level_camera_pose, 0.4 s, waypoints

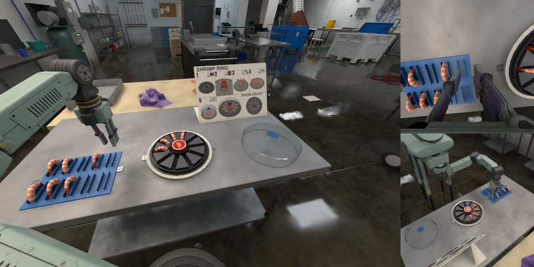R -349 363 411, 1 100 0, 100 -1 9, 27. Base. Camera 1313, 0 63 78, 100 0 0
R413591353501600500600499509027 B500500500

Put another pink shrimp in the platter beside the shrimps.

R375593339500600500598500520027
